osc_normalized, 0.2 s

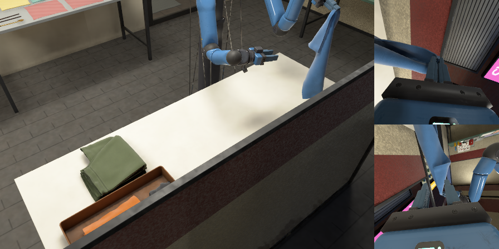R 552 -115 381, 24 96 -14, -97 24 0, 39. L 621 192 571, 94 7 -35, 35 3 94, 6. Base. Camera 1501 -1245 1246, -61 39 -69, 54 84 0

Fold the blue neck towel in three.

[0.000, 0.000, 0.000, 0.000, 0.000, 0.000, 0.16, 0.000, 0.000, 0.000, 0.000, 0.000, 0.000, 0.84, 0.000, 0.000, 0.000]
